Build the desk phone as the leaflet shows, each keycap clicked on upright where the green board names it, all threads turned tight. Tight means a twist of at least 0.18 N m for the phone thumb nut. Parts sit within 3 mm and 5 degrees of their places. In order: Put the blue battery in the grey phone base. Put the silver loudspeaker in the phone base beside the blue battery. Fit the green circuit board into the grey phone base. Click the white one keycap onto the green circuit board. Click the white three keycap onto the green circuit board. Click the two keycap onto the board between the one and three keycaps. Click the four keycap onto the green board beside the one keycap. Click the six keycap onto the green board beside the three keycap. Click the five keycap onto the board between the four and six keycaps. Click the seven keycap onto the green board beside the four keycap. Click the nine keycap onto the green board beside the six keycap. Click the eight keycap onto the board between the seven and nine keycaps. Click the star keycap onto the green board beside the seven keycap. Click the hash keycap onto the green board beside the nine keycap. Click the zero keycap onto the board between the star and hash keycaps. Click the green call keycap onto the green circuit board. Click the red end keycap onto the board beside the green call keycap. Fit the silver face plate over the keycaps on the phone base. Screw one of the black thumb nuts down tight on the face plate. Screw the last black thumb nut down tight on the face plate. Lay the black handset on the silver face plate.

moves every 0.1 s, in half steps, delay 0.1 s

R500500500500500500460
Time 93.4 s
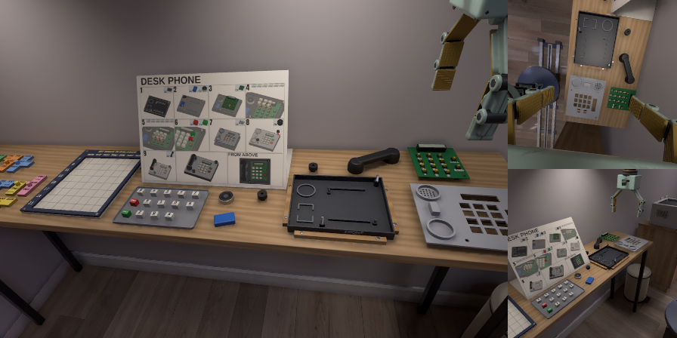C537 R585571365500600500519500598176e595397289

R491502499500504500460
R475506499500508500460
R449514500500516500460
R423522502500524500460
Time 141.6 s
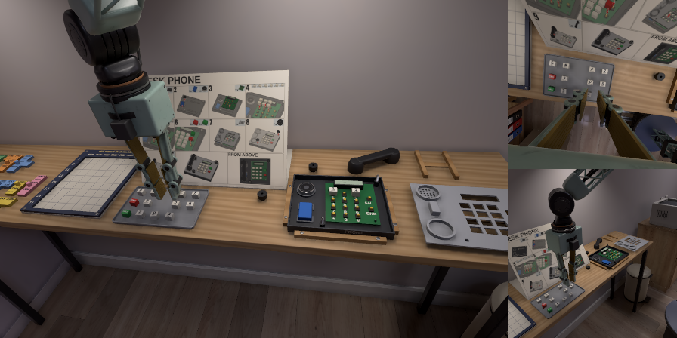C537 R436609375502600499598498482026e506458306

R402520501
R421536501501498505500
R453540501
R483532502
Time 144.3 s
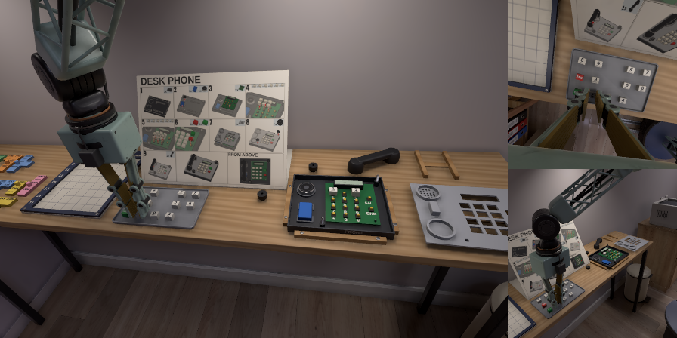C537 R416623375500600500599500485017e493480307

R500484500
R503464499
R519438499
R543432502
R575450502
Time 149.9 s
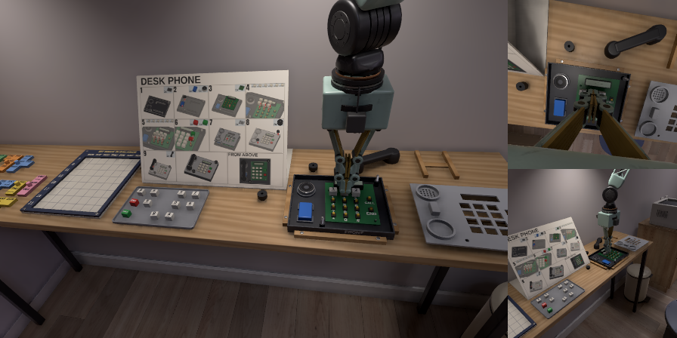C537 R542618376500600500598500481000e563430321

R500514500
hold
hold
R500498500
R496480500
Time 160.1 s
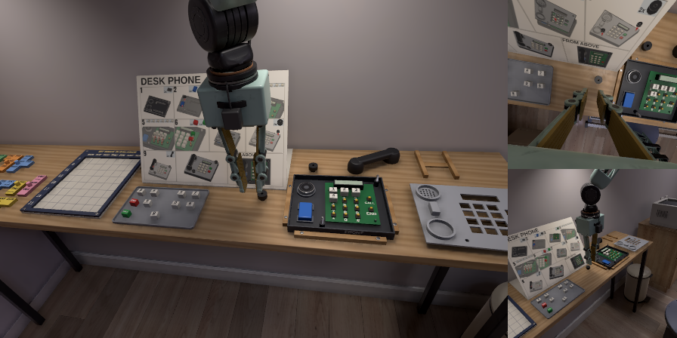C537 R485609375502600500599498485026e532437311

R387502508501498505500
R387502508501498505500
R390506510502496504500
R400522509
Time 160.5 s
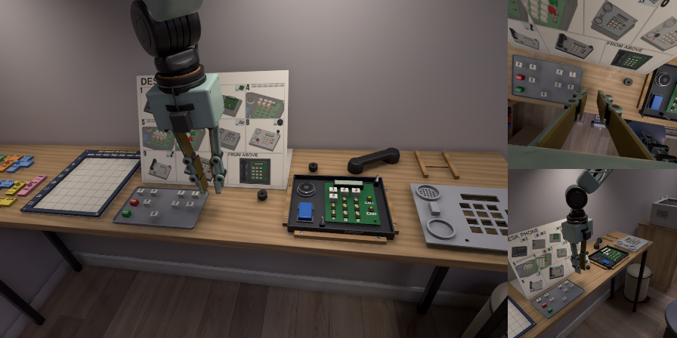C537 R461609377502600499599498487026e520447310

R420538507
R453544505
R483536502501498505500
R498518499
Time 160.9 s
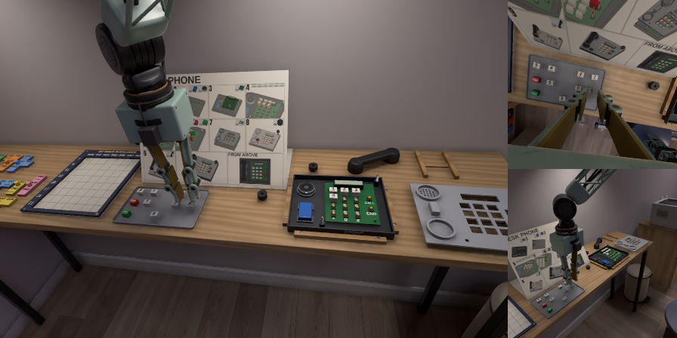C537 R447617378502600499599498488026e509459310

R502508501
hold
hold
hold
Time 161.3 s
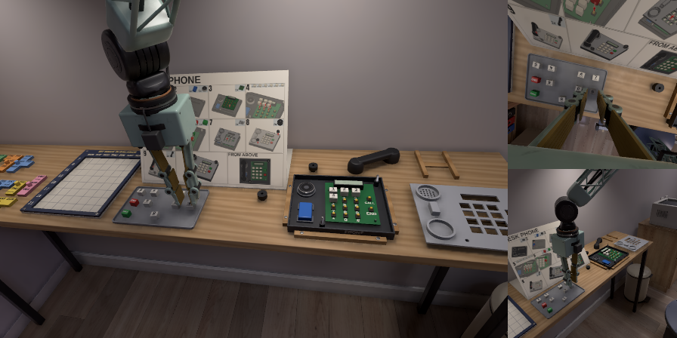C537 R447618378500600500599500489026e510460311

hold
R500508500500502500500
R500516500
R500522500500502500500
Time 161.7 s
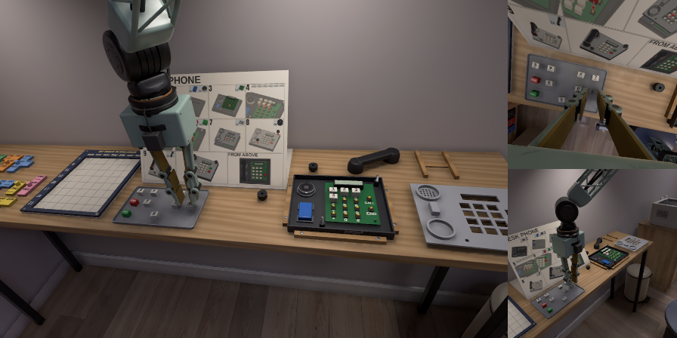C537 R447619378500600500599500488026e510460311

R500522500
R500516500
R500510500
R502504501
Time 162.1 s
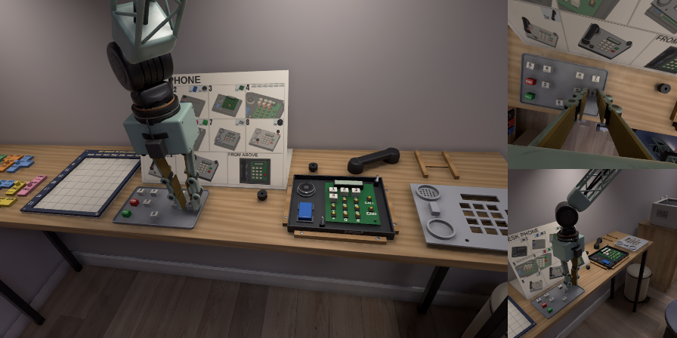C537 R447623378500600500599500487026e509463312

R500502500500500500474
R500500500
hold
hold
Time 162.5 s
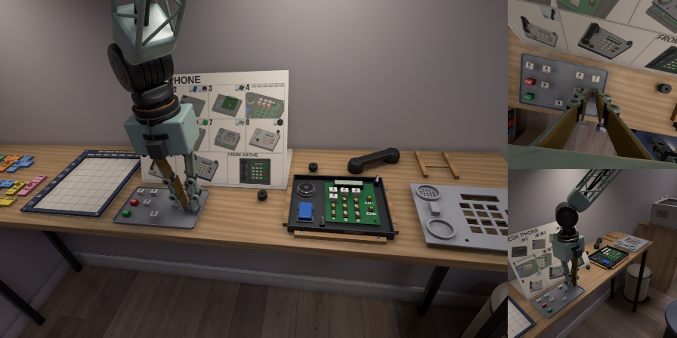C537 R447624378500600500599500487017e509463312

hold
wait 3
R500484500
R503464499
R517436498
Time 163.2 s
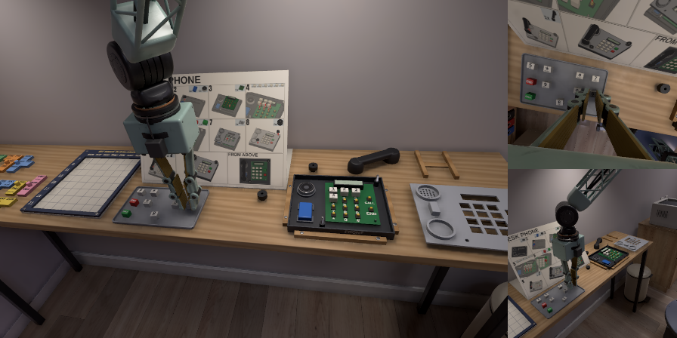C537 R447622378500600500599500487017e509462312

R537428496500502500500
R570446494
R597478492
R612498491497502498500
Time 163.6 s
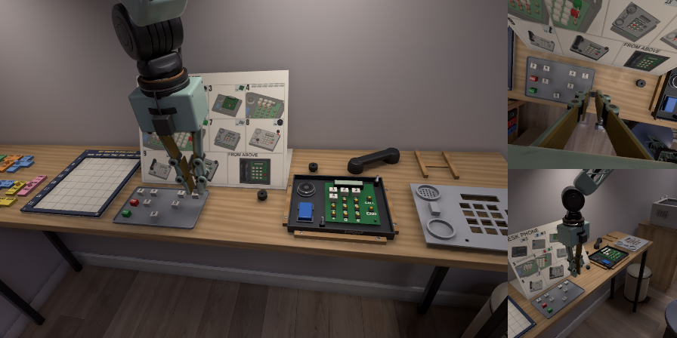C537 R458610377499600501599501486017e516450308

R614500490
R614498490498502496500
R614502490
R613500489498502496500
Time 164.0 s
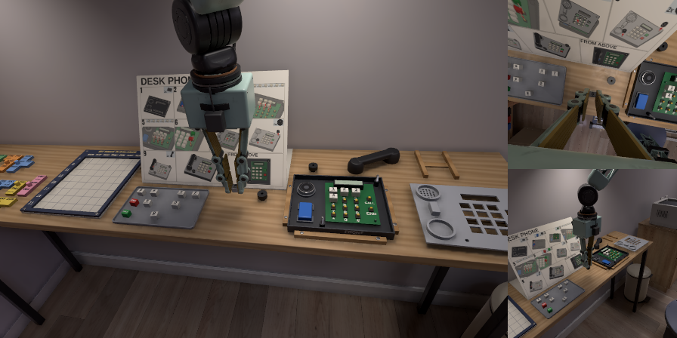C537 R482610375498600501599502485017e529439310

R612500491
R613500489499502495500
R613500489
R613500489498502496500
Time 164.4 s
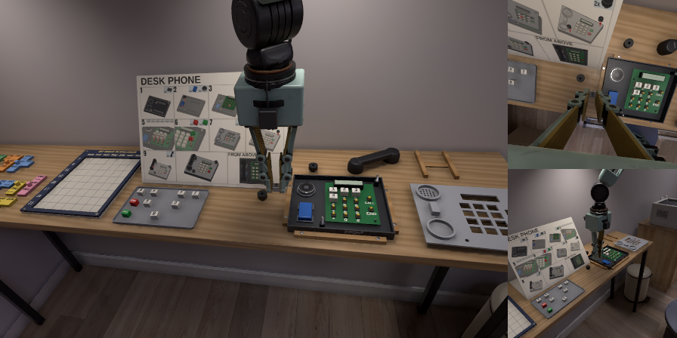C537 R505610373499600501599502484017e542432311

R614500490498502496500
R612500491499502497500
R610500490
R610504490498502496500
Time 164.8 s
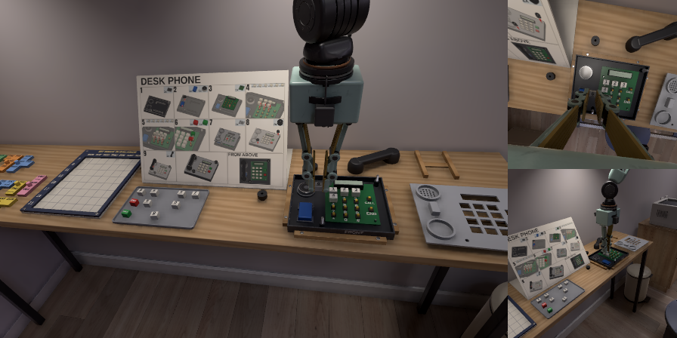C537 R529610370498600501598502483017e555426313

R600510491498502496500
R570520494
R536526498
R512520500
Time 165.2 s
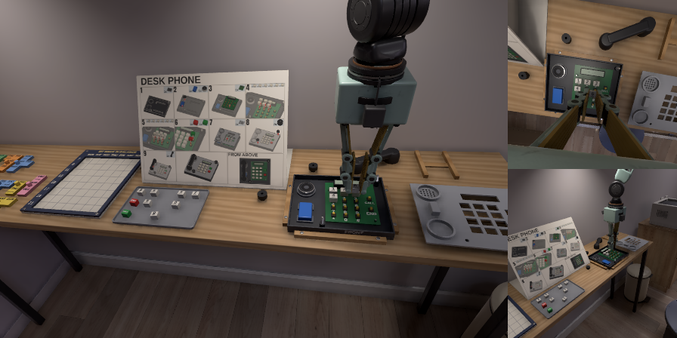C537 R547612369498600500598502482017e567423316

R502510501
hold
R500500500
R500502500
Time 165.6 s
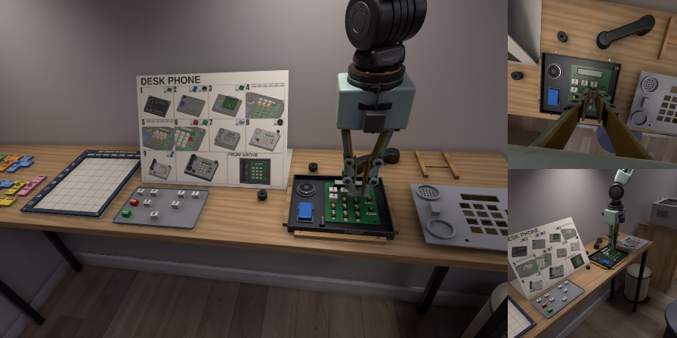C537 R547614369500600500598500482017e566425317

R500512500
R500522500
R500522500
R500514500
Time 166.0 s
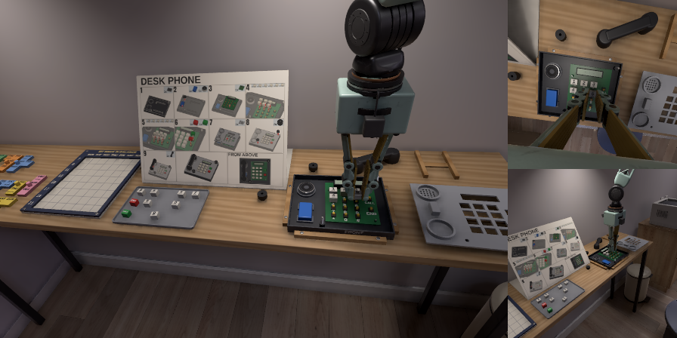C537 R548617369500600499598500482017e566427318

R500512500
R500512500
R500514500
R500514500
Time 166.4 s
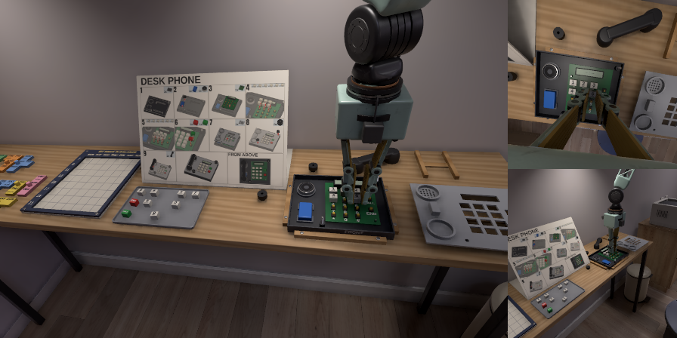C537 R548619369500600500598500482017e565429320

hold
R500512500500500500500
hold
hold
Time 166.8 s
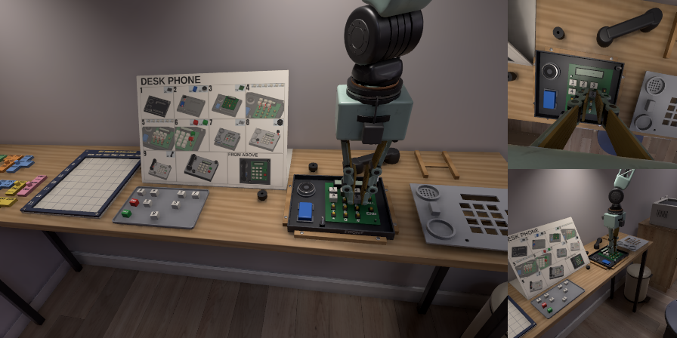C537 R548620369500600500598500482017e565429320

R500508500
R500502500500500500510
R500502500500500500506
hold
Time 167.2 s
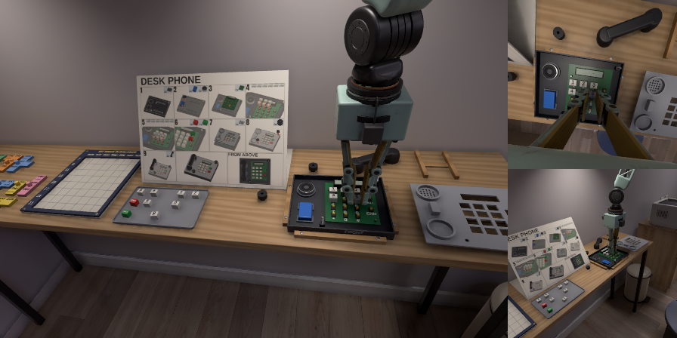C537 R548620369500600500598500482018e565429320

hold
R500496500
R500482500
R495466501500500500503
